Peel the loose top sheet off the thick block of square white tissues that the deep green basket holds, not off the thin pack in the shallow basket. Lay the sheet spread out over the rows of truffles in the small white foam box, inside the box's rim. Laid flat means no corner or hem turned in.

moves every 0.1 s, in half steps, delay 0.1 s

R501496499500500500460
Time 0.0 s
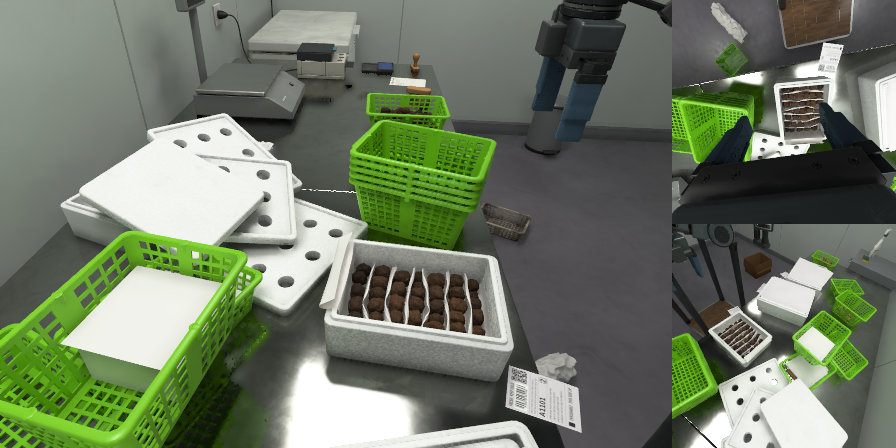C536 R571554387501600500492501400094e658519389

R492498494500500500460
R476502489500502500460
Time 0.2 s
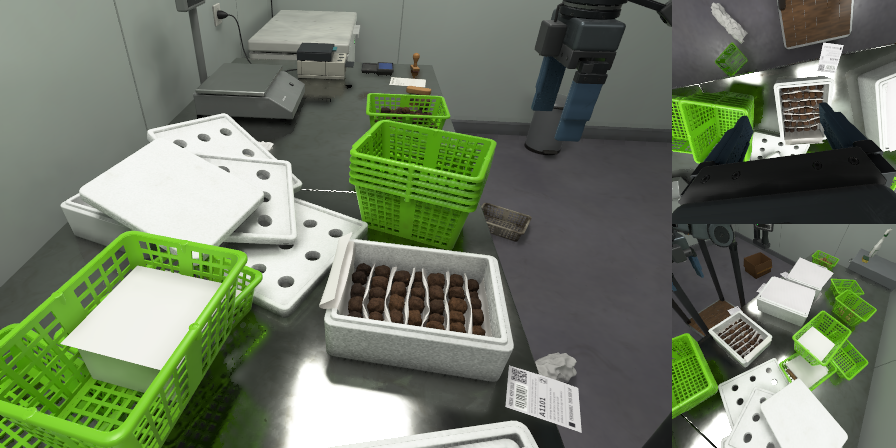C536 R571554387501600500492500400094e658519389

R454506483
R433510475500502500460
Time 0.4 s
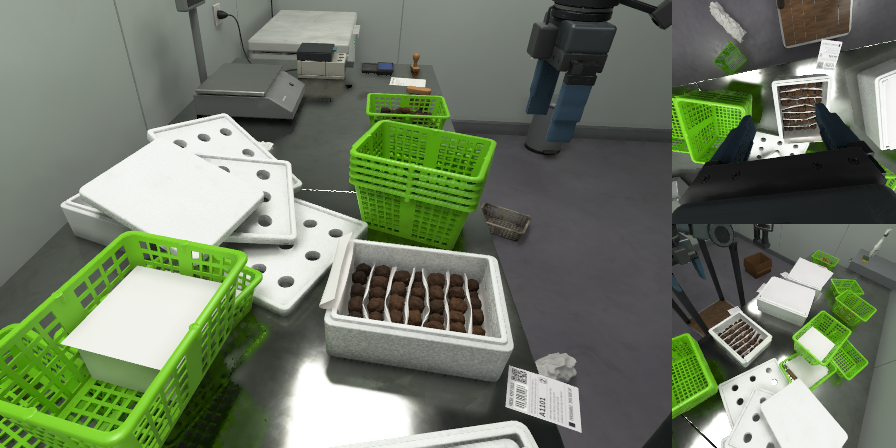C536 R567555386501600500491500400080e656518391

R420512471500504500460e420478526
R410512469501506501464e410478524
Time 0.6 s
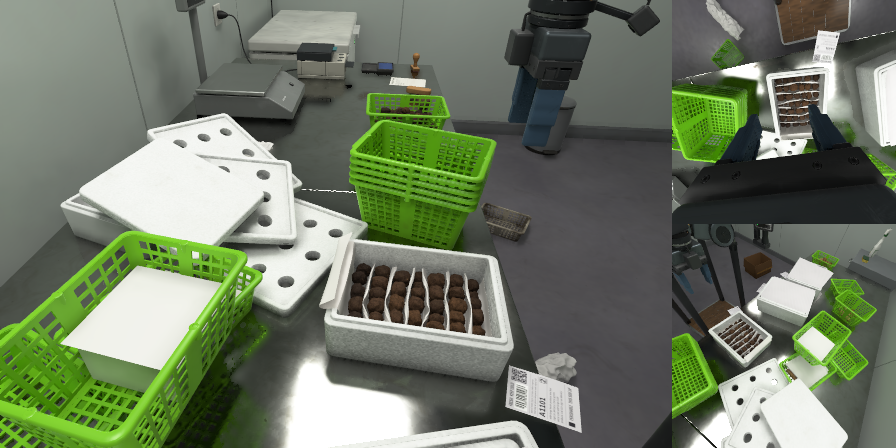C536 R558556383501600500490500400062e648517394

R409514467e403484522
R408514466499504501500e400490519
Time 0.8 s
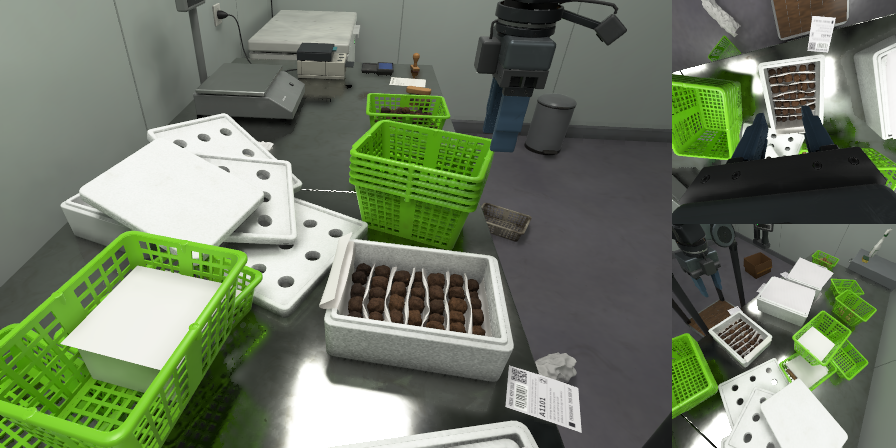C536 R548558380501600501488501401044e638515397

R409514467499504501500e401494514
R409514467500504500500e401494508
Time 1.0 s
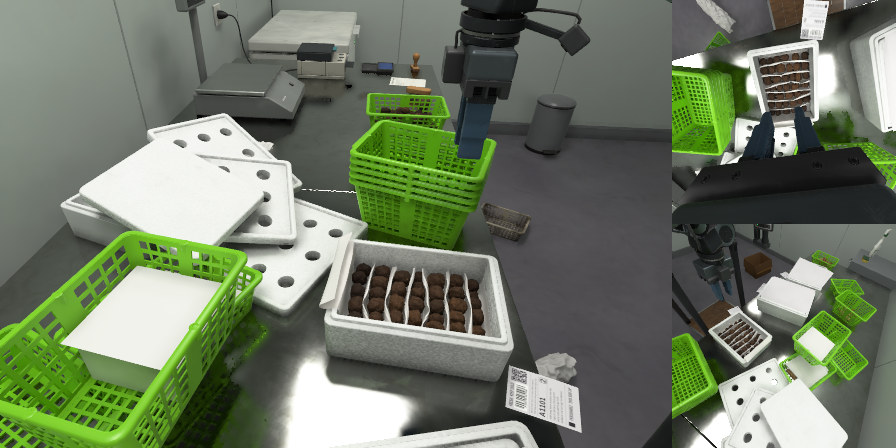C536 R537560376501600500487500401030e627513399

R409512467501504501500e401494503
R409512467500504503500e401498497
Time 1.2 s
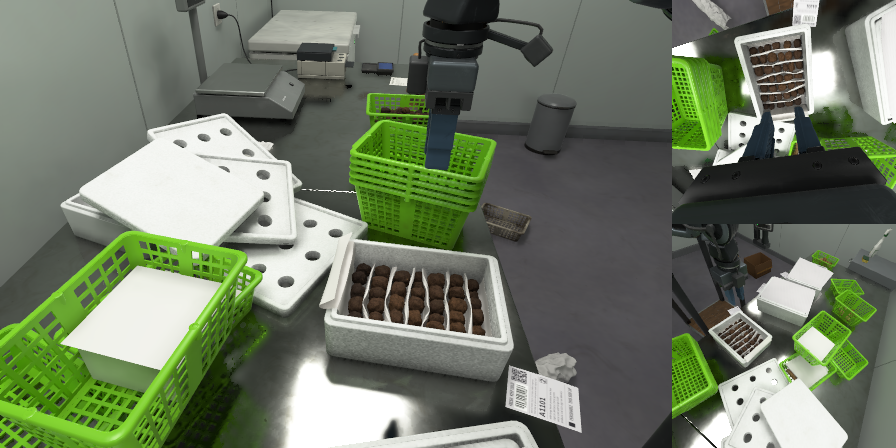C536 R527562373501600500485501401030e615512400

R409514467499504501500e403502493
R409514467500504500500
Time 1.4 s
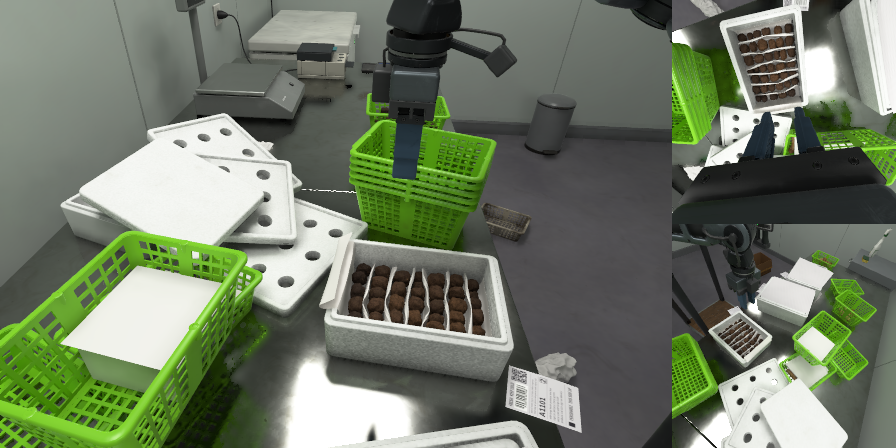C536 R517564369501600500483500401030e604512400

R409514467501506501500
R409514467
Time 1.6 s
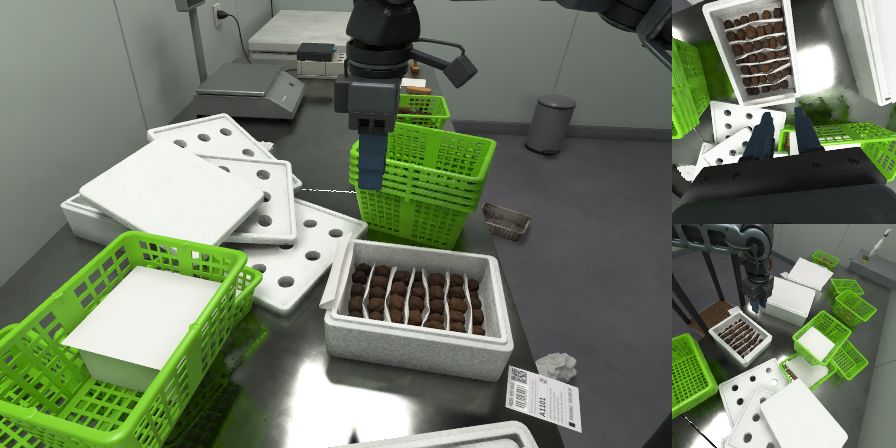C536 R506566366501600500482500402030e593513399

R410514469500504503500e410508475
R408514469501504501500e410508469
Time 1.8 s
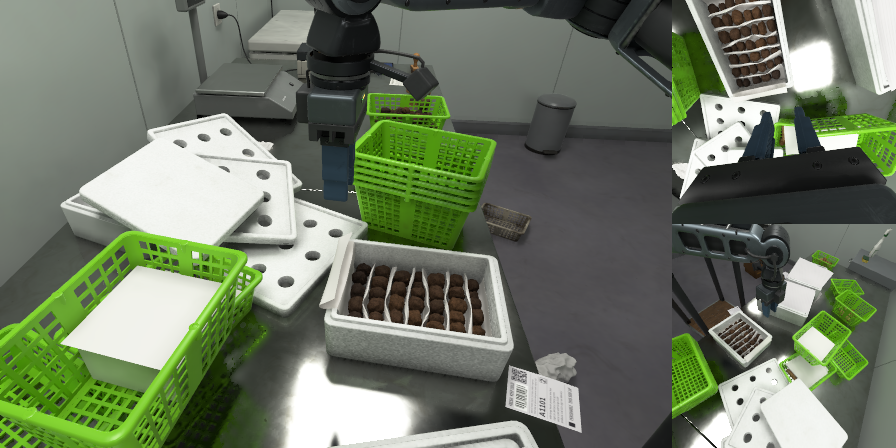C536 R496568362501600500480500402030e582514397

R408514469501504501500e408512463
R406514467500504500500e408516457
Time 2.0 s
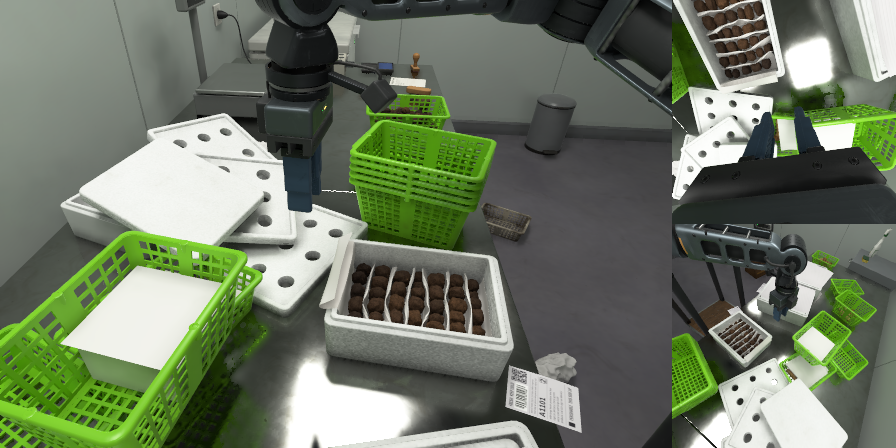C536 R485570359501600500478500402030e572515393

R409514470501504501500e414518455
R409514470500504503500e419520452
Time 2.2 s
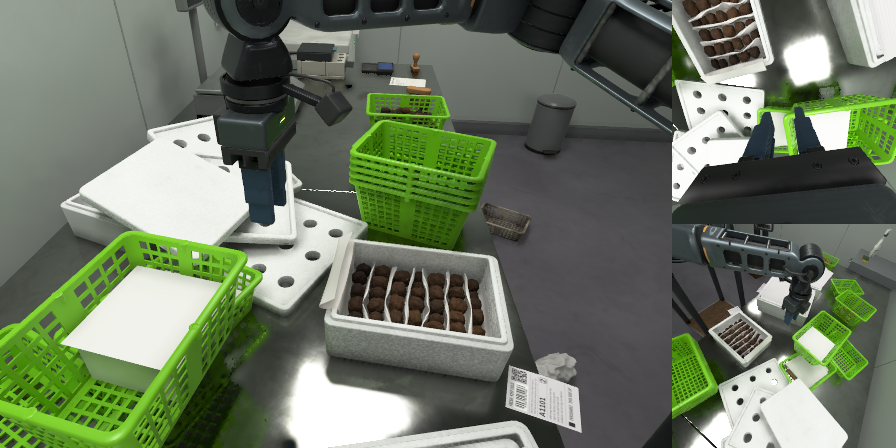C536 R475571356501600500477500403030e562517388

R410516469500506503500e420522447
R410522469e418524439
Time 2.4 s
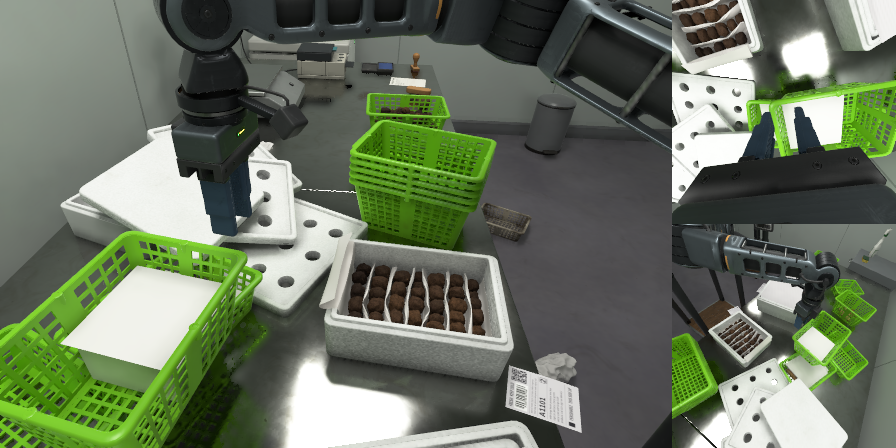C536 R464573352501600500475500403030e552519383

R415526470501502501500e424528437
R422532475e433532437
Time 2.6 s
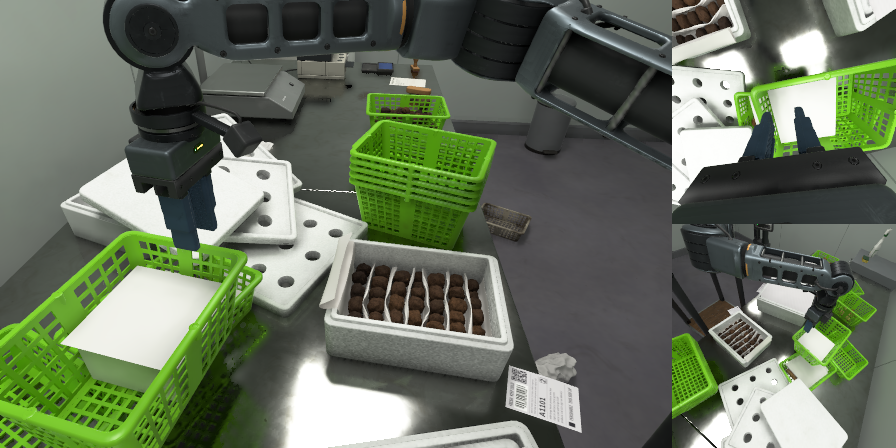C536 R454576349500600500474500404030e543521376

R436530478
R457522486
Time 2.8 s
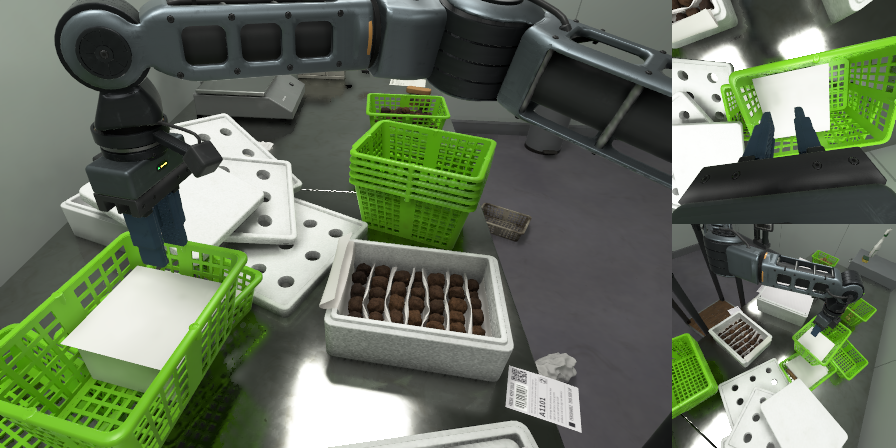C536 R446580346501600500473500404030e535525369

R476512492
hold
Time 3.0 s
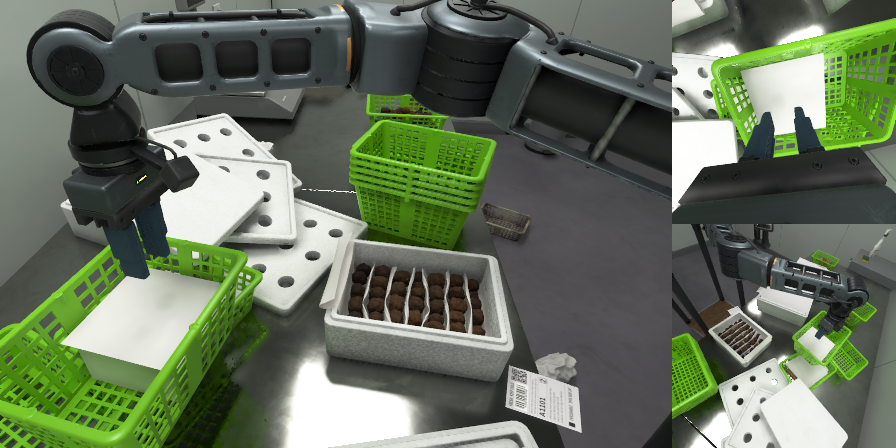C536 R441582345500600500473500404030e531527364

hold
hold
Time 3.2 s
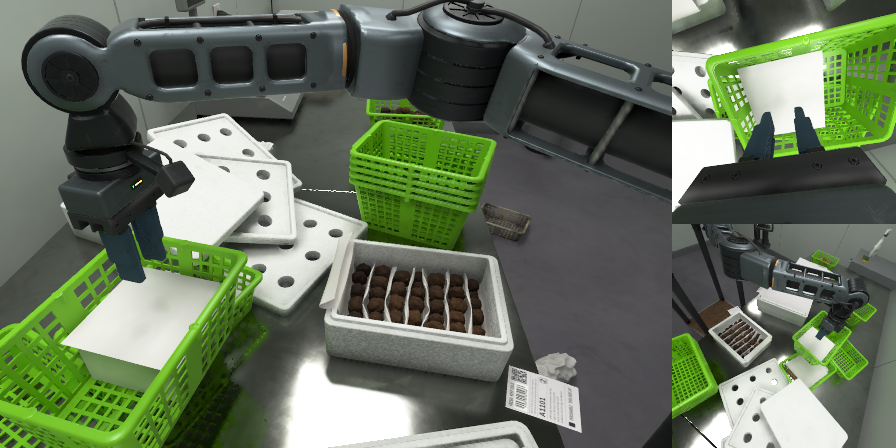C536 R441583344500600500473500404030e530528363

hold
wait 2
R503492500
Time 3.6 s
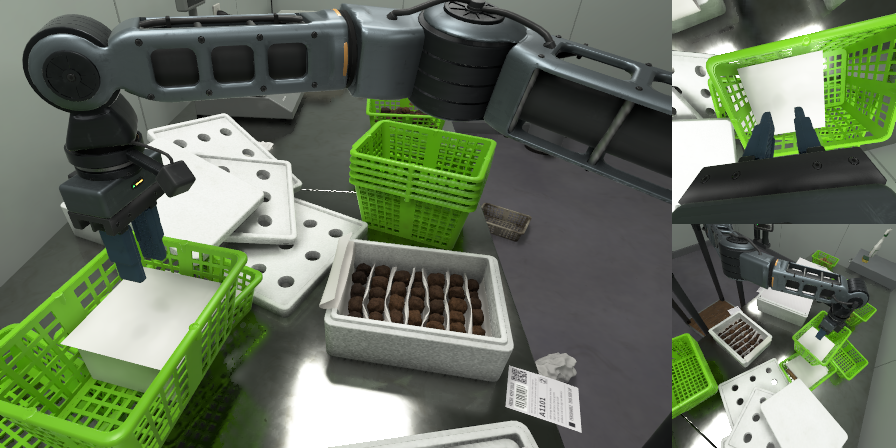C536 R441583344500600500473500404030e530528363

hold
R503494500
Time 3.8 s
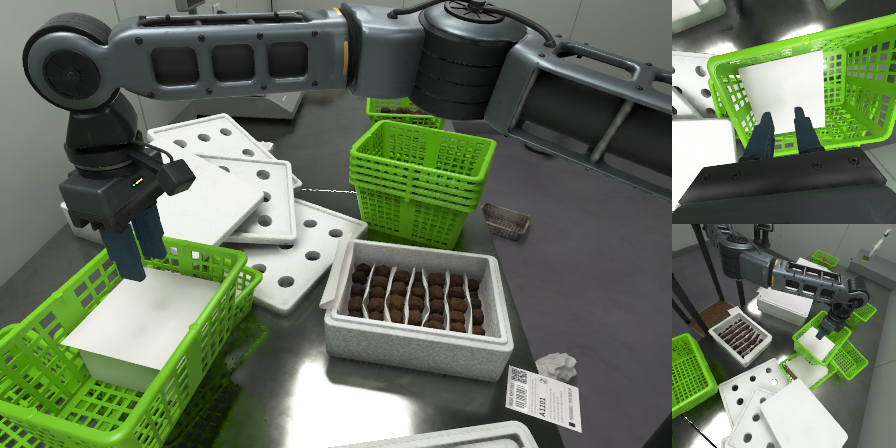C536 R441582345500600500473500404030e530528363

hold
hold
R499514499
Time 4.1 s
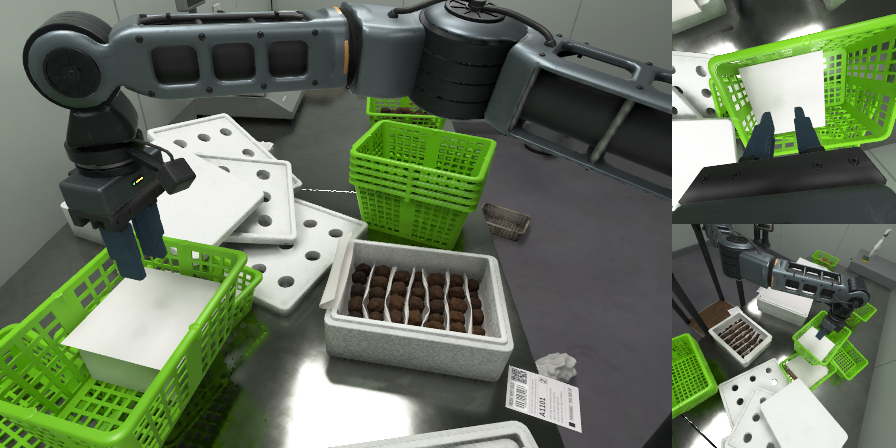C536 R441582345500600500473500404030e530528364

R496536498
R496558496
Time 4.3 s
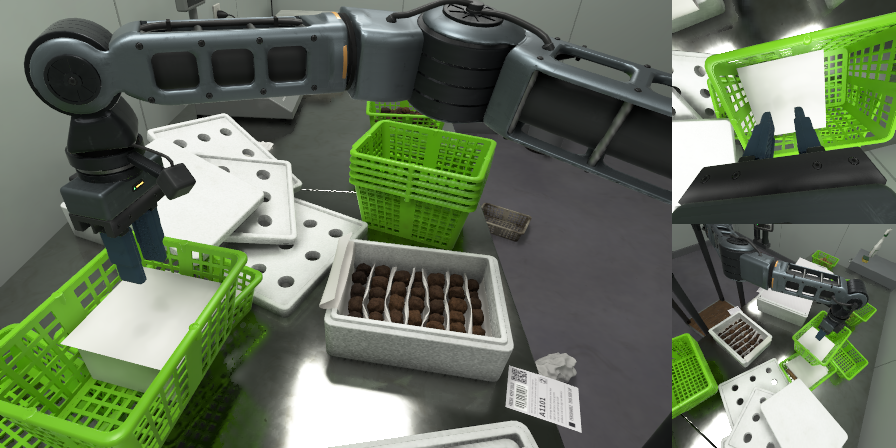C536 R440585345500600500473500404030e530529363

R496568496500498500500e489534494
R499558496
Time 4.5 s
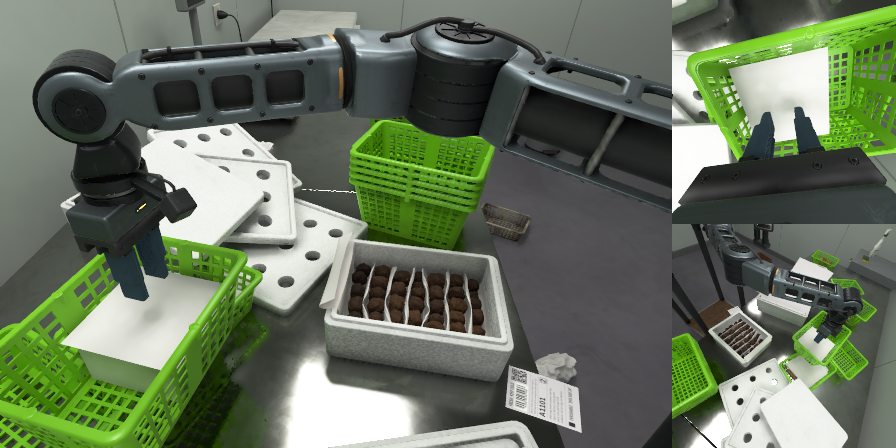C536 R440593344500600500473500404030e529533363

R500540497500500500500
R503524500
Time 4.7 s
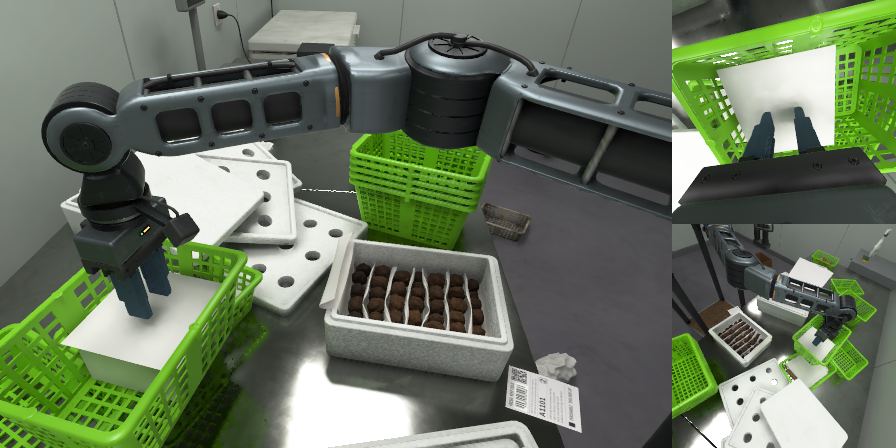C536 R439599344500600500474500403030e528536363

R503514500
R503506500
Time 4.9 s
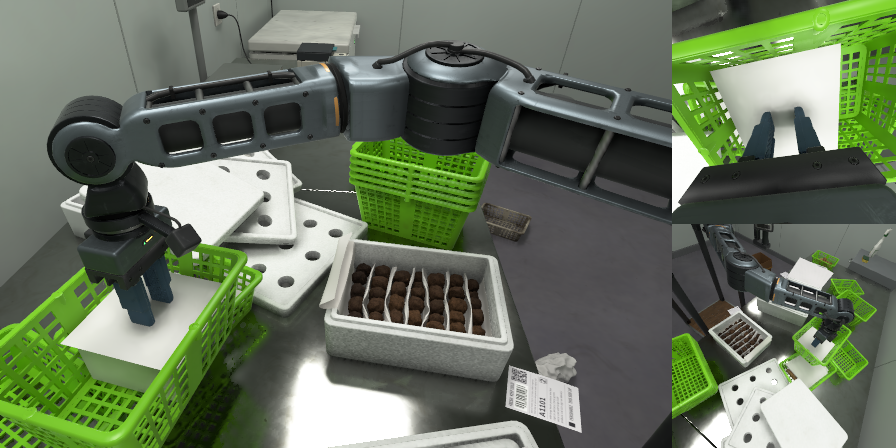C536 R439601344500600500474500404030e528538363

hold
hold
R501502499500500500497
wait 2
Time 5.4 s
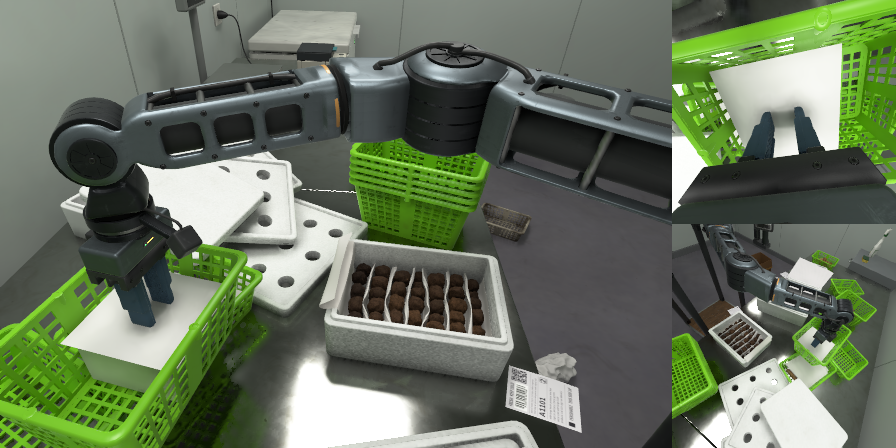C536 R439601344500600500474500404030e528538363

R501502499500500500508
R503502500500500500497
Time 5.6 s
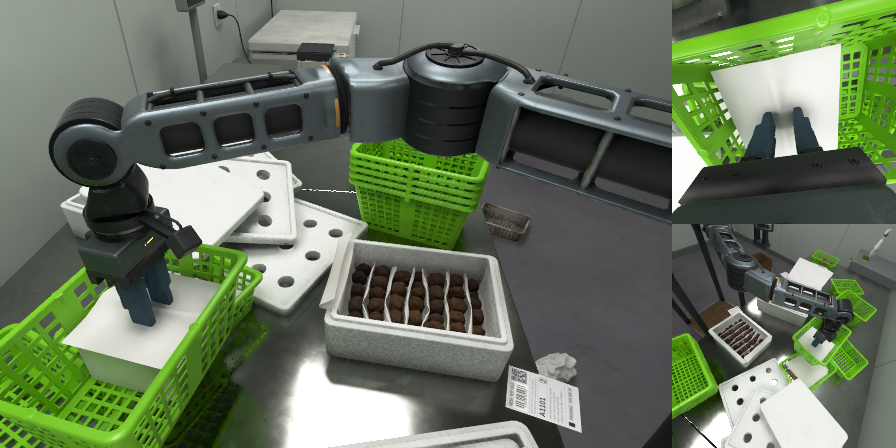C536 R439601344500600500474500404028e528538363

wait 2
R501502499500500500496
R501502499500500500508
hold
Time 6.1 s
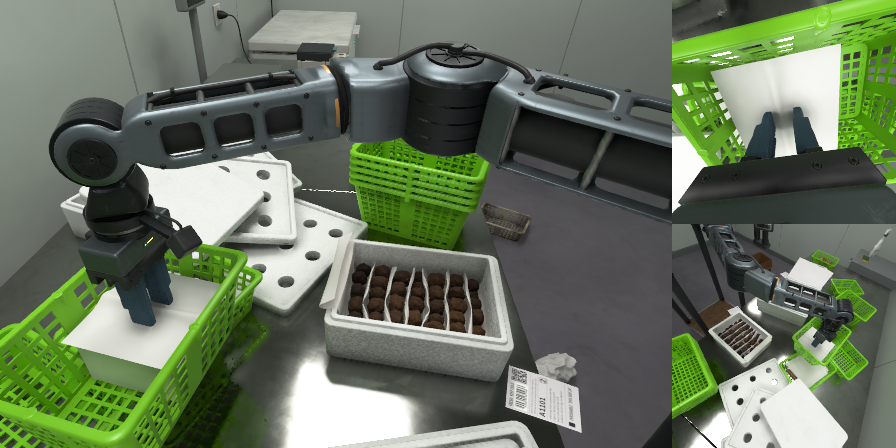C536 R439601344500600500474500404027e528538363

hold
R504502499500500500497
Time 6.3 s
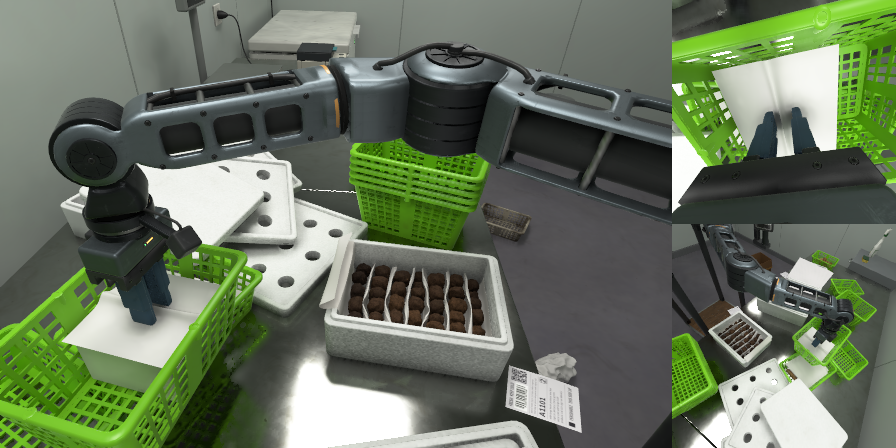C536 R439601344500600500474500404025e528538363

hold
hold
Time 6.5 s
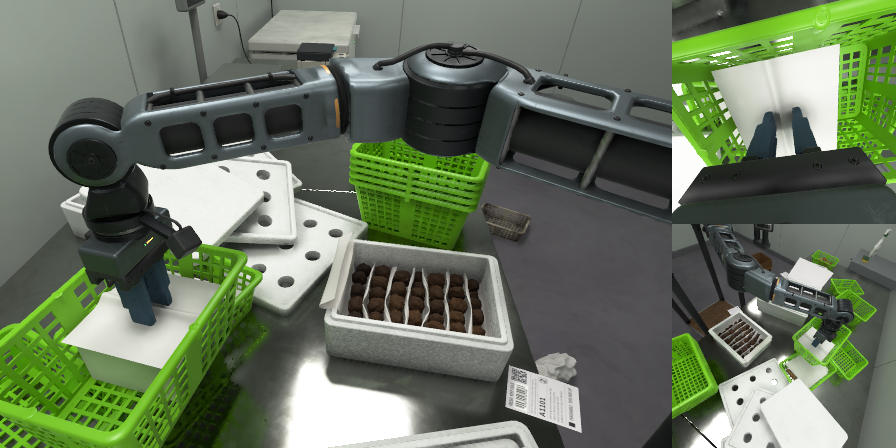C536 R439601344500600500474500404025e528538363

R503502500499500499508
R503502500499500499508
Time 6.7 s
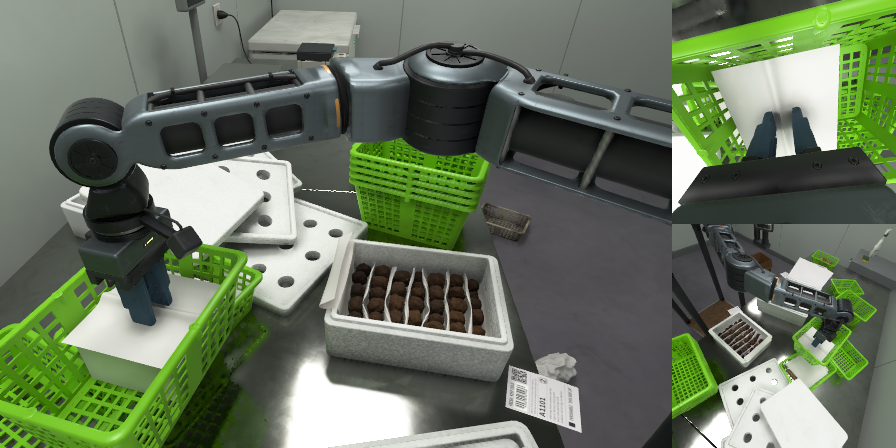C536 R439601344500600500474500404024e528538363

R504502499500500500497
hold
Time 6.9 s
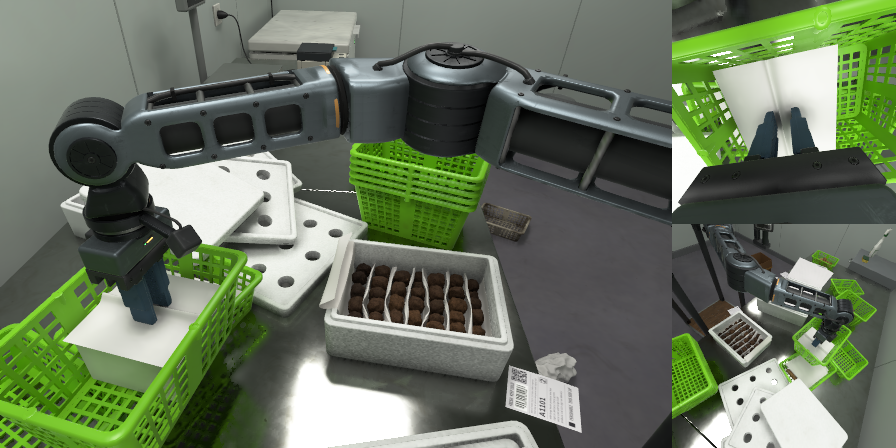C536 R439601344500600500474500404022e528538363

R503502500
R501502499500500500497
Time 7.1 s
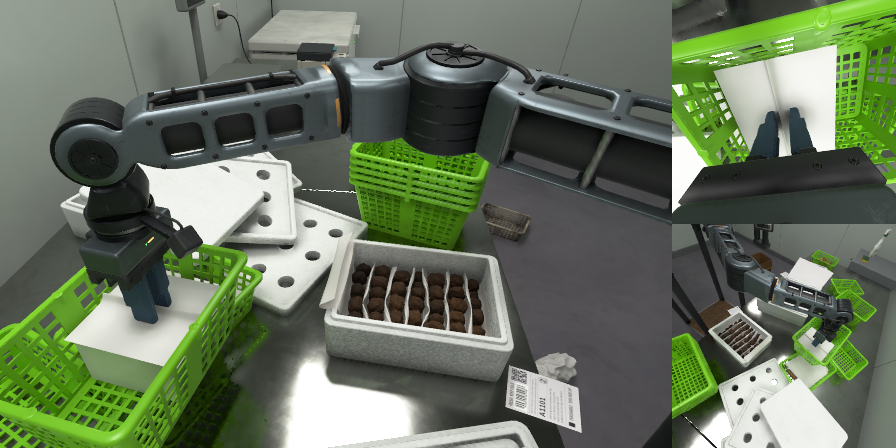C536 R439601344500600500474500404019e528538363

hold
R503502497500500500497
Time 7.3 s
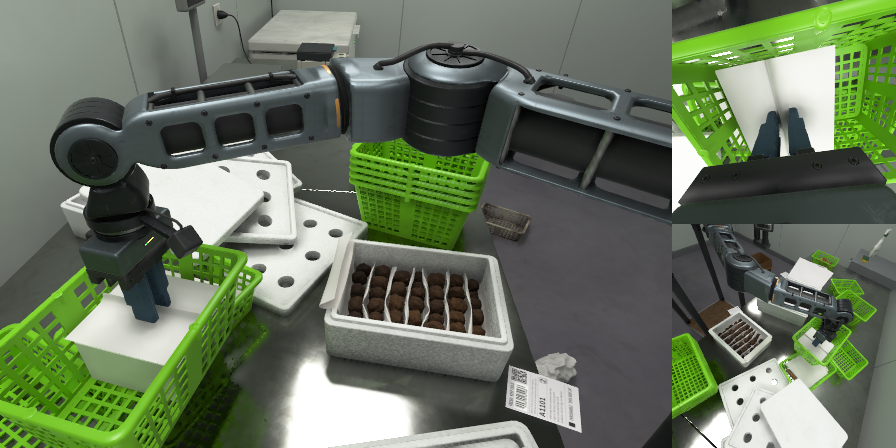C536 R439601344500600500474500404016e528538363

hold
R503502500500500500497
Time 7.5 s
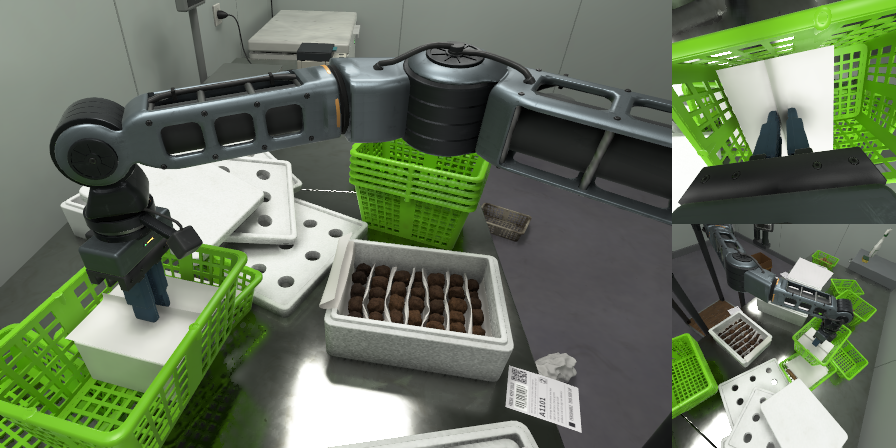C536 R439601344500600500474500404014e528538363

hold
R503502500499500499497
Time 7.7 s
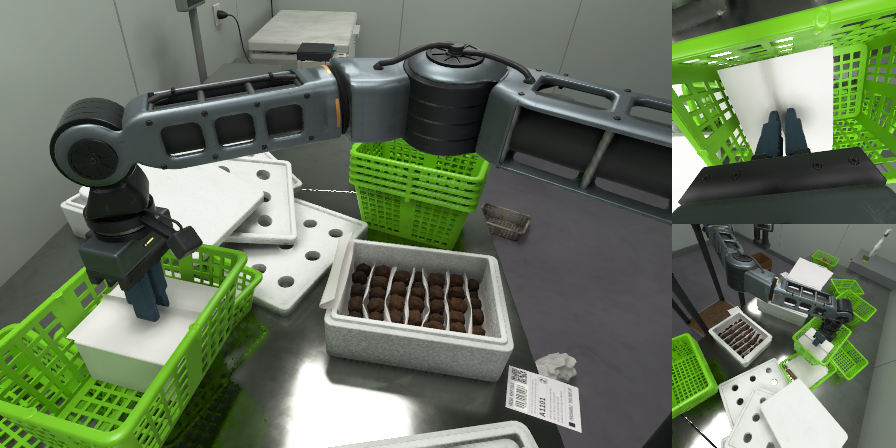C536 R439601344500600500474500404011e528538363

hold
R503502497500500500497
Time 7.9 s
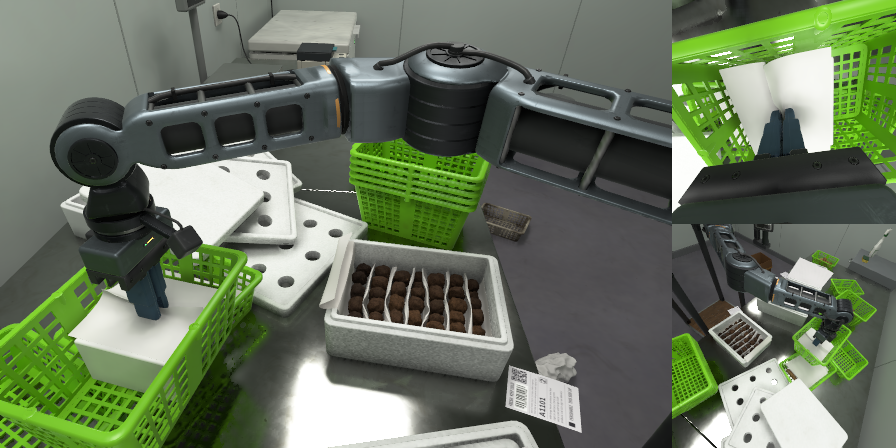C536 R439601344500600500474500404006e528538363

hold
hold
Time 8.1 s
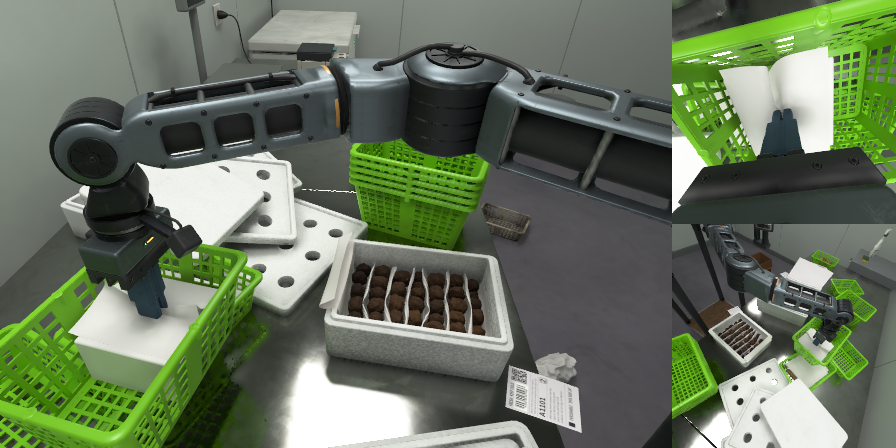C536 R439601344500600500473500404002e528538363

hold
hold
R503484500
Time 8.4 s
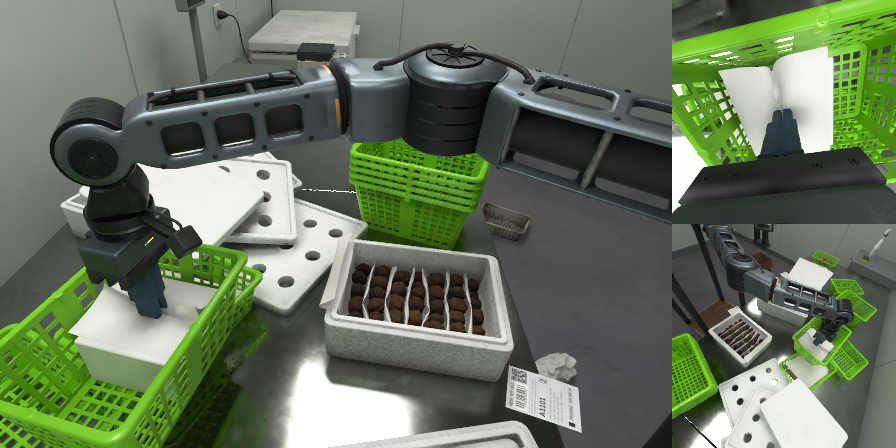C536 R439601344500600500473500404002e528538363

R503464500
R501440499e500466494
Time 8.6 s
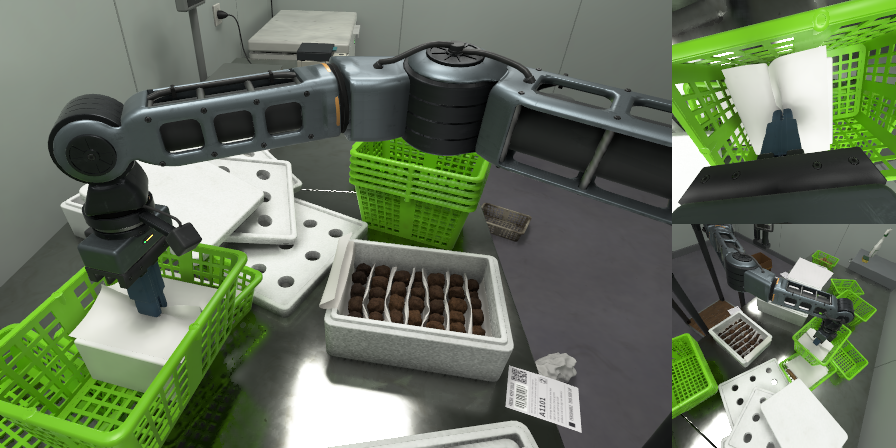C536 R439600344500600500474500404002e528538363

R501426499
R501420499
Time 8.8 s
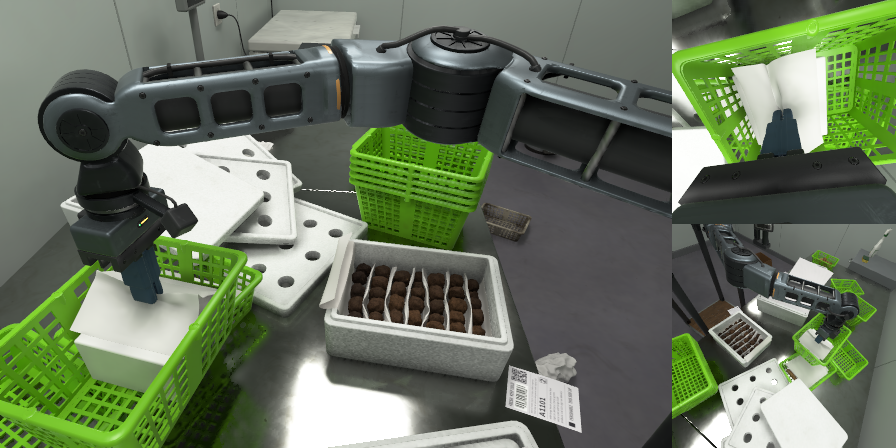C536 R439593344500600500474500404002e528535363

R503422500
R508420503
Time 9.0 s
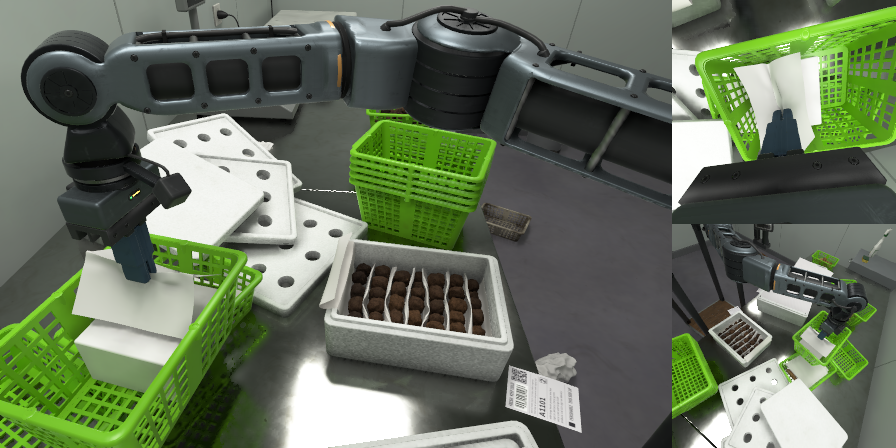C536 R439584344500600500474500404002e528530362

R520420506e511456503
R542438515501498499500e534458528
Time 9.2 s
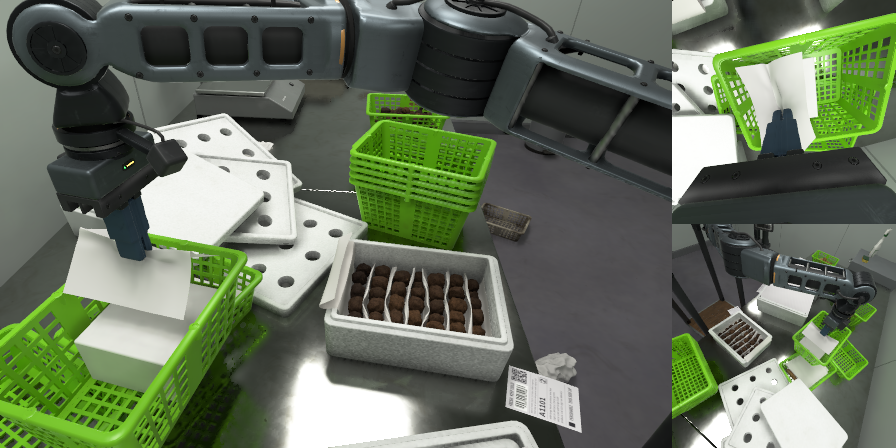C536 R440576344500600499474499404002e529526362

R566460523e553468554
R583488529500498500500e568484573
